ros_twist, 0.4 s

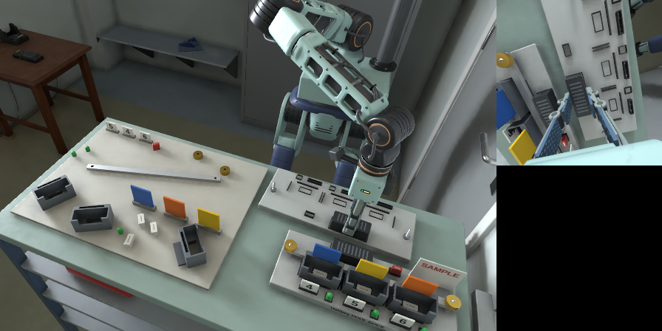R 526 132 935, 0 0 -100, -100 9 0, 33. Base. Camera 1110 37 1616, -69 -20 -70, -32 95 5

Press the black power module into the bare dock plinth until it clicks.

twist: {linear: {x: 0.000, y: 0.001, z: -0.020}, angular: {x: 0.00, y: 0.00, z: 0.00}}
gripper: {position: 0.000}
cmd_vel: {linear: {x: 0.000, y: 0.000}, angular: {z: 0.000}}
